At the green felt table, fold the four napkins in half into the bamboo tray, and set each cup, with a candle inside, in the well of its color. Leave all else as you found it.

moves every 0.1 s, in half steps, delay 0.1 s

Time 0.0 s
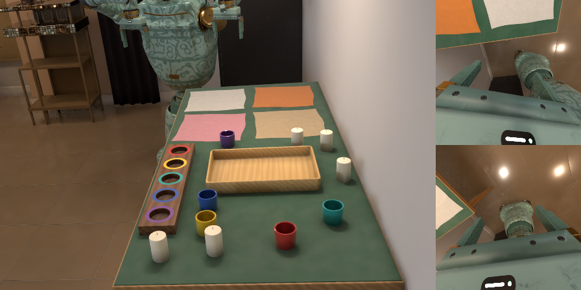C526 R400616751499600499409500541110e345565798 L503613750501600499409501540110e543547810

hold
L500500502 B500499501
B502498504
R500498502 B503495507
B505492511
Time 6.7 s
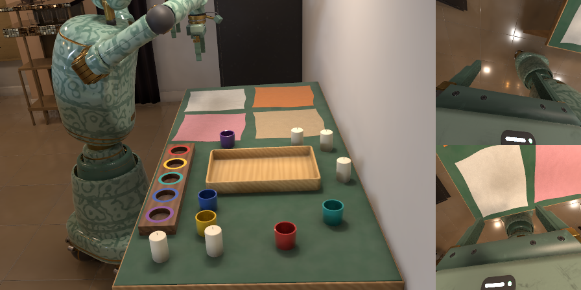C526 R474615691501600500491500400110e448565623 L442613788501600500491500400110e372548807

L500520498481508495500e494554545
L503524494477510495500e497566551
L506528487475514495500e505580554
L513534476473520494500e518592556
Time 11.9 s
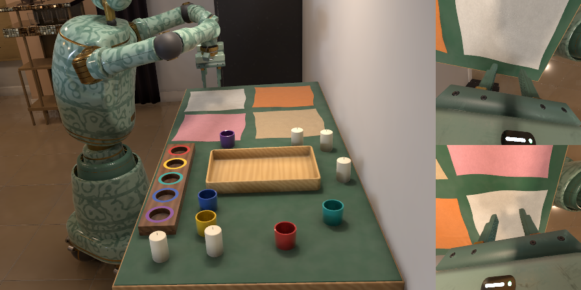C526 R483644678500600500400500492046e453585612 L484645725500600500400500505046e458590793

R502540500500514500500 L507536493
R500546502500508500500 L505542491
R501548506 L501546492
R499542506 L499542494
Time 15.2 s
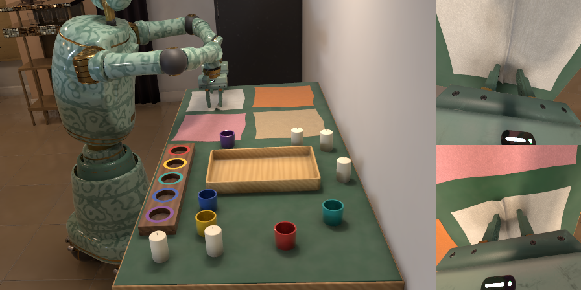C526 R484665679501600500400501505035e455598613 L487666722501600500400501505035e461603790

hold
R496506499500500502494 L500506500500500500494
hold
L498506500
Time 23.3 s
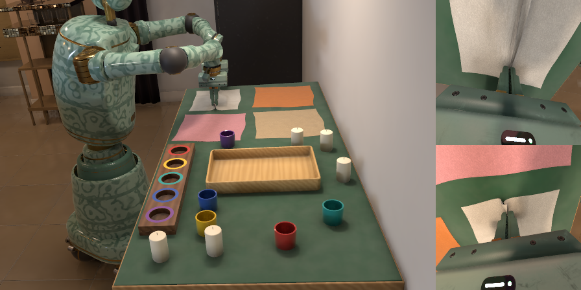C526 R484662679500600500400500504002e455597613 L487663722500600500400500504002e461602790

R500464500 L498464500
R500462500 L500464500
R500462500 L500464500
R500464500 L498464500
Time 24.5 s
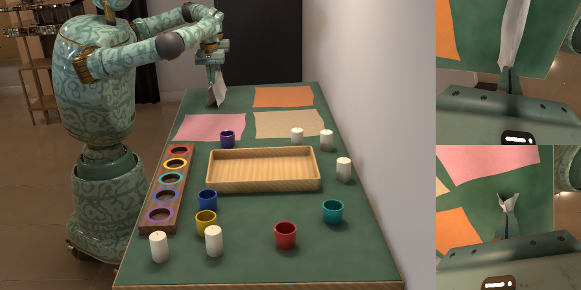C526 R482640681500600500402500517002e453585614 L490640723500600500402500517002e460589790

R481478525500534500500 L529480508502534498500
R481478527500534500500 L531478508502534500500
R481478527500536500500 L531478506500536500500
R484478528500536500500 L529480504500536498500
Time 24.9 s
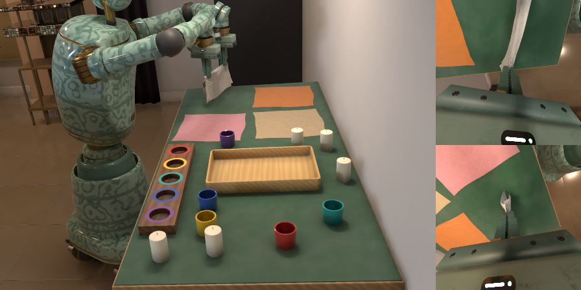C526 R479636686500600500408500539002e454583617 L496636725500600500408499539002e461589788

R486480530498534500500 L529480502500534498500
R486480532500534500500 L528478500500536500500
R486480534500536500500 L526478500500536500500
R486480534500536500500 L526478498500534498500
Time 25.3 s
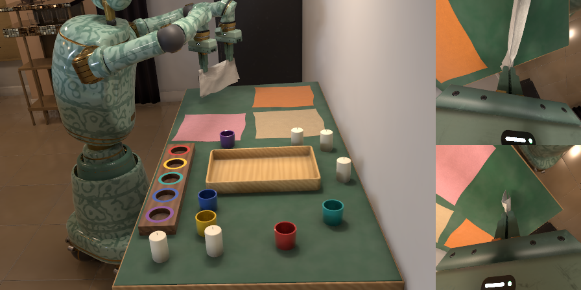C526 R476631693500600500424500565002e454581623 L503631726499600500425499566002e462590785

R489478536500536500500 L524478497500536498500
R489478536500534500500 L522480497500536498500
R491480538500534500500 L522480495500534498500
R493478539500536500500 L520478495500534500500
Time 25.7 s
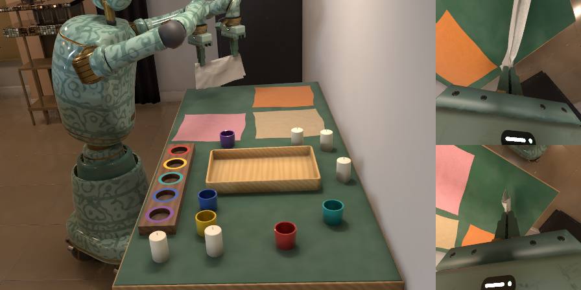C526 R473627701500600500445500583002e454579630 L509627725500600500445500584002e464590780

R495478541500536500500 L517478494500536500500
R495480541500534498500 L517478492500536498500
R497480541500534498500 L515478492502534498500
R499480538500532500500 L513480492502532500500
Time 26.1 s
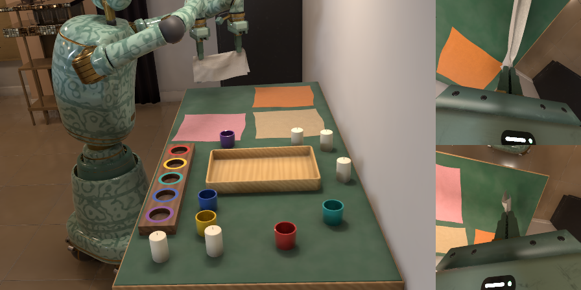C526 R472622710500600500469500595002e454577640 L513623724500600500470500595002e466589775

R500482532500528500500 L511482492500528500500
R500486526500522500500 L507486495500522498500
R501490520500516500500 L503490495500516498500
R500494512500510498500 L502494498500510500500
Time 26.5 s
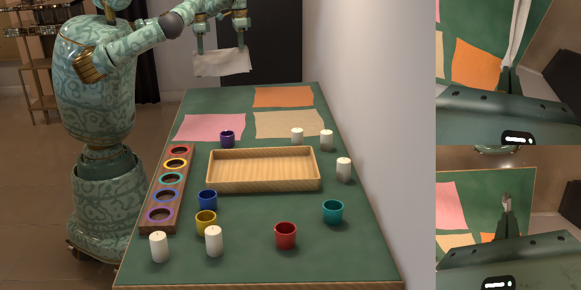C526 R473619717500600500489500599002e452575648 L515619722500600500489500599002e466588771

L500496498
R498498500
hold
hold
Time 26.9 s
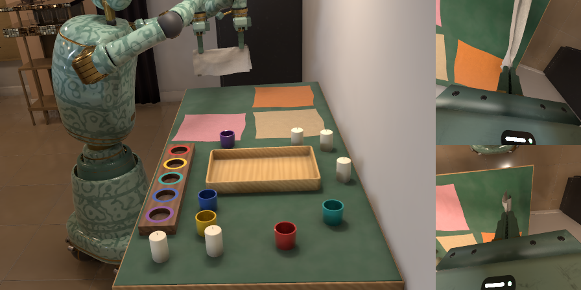C526 R473618718500600500492500600002e451575650 L515619722500600500492500600002e467588770

hold
hold
hold
L498498500
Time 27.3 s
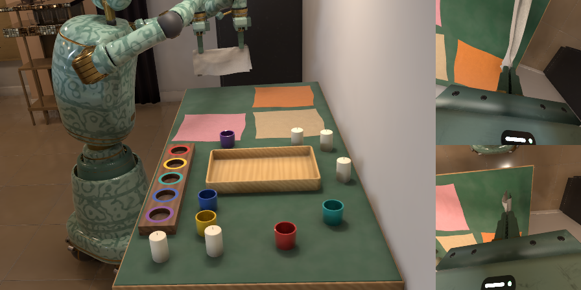C526 R473618718500600500492500600002e451575650 L515619722500600500492500600002e467588770

hold
L498498500
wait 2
B500499500
B502495499
B504490498
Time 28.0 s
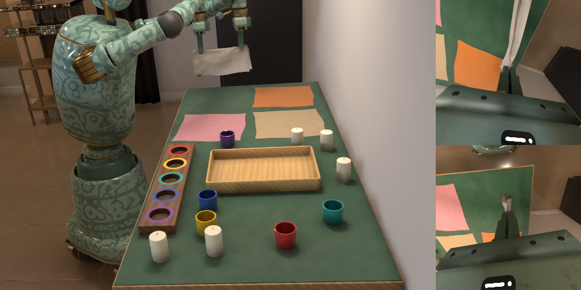C526 R473618718500600500492501600002e451575650 L515619722500600500492500600002e467588770

B505484498
B507479497
B509474496
B510469495
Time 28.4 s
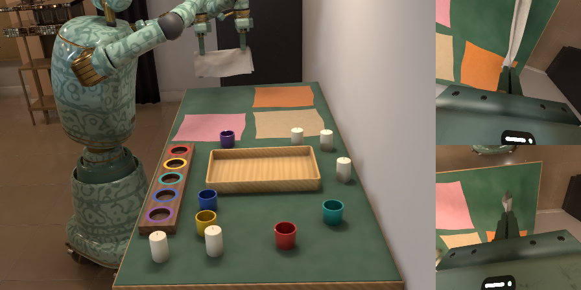C526 R475618709501600499493501600002e453575642 L517618712500600500493500600002e469588762

B511465495
B513461494
B514457493
B515453493
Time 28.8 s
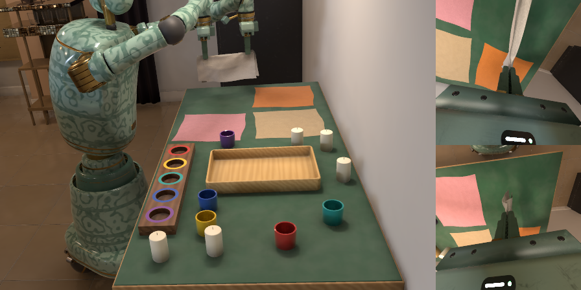C526 R479618690500600500494501600002e455575625 L521619693500600500494500600002e473588745

B516450492
B517447492
B518445492
B518444491
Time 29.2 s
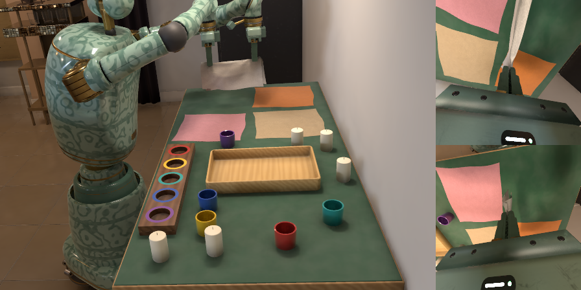C526 R484618664500600500497500600002e458575600 L526619666500600500497500600002e479588719

B519442491
B519442491
B519441491
B519442491
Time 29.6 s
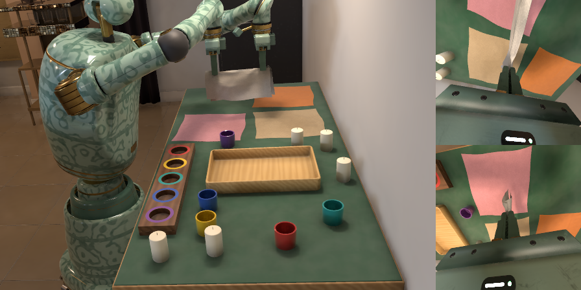C526 R488618634500600500499500600002e461575571 L531619634500600500500500600002e485588690

B519443491
B518444491
B517446492
B517448492
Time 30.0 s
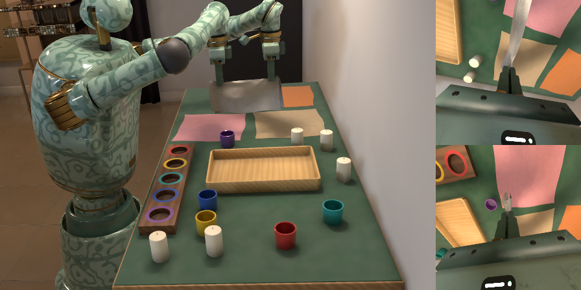C526 R492618604500600500502500600002e464575542 L535619604500600500502500600002e491588660

B516450492
B515454493
B514458493
B513462494
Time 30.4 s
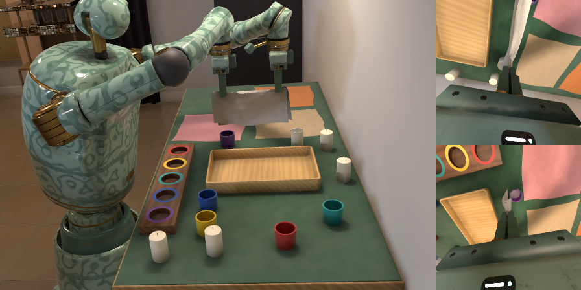C526 R495618579500600500504500600002e465575517 L538619577500600500505500600002e495588634

B511466495
B509470496
B508475496
B507480497
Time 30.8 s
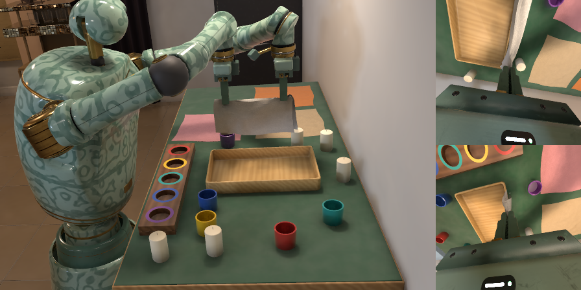C526 R496618562500600500506500600002e465575499 L539619560500600500506500600002e497588616

B505485498
B503491498
hold
hold
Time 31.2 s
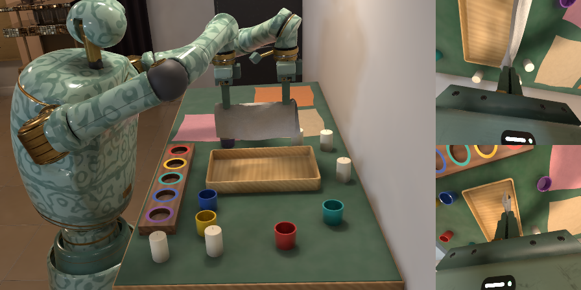C526 R497618555500600500507500600002e465575491 L539619552500600500507500600002e498588608

hold
hold
hold
hold
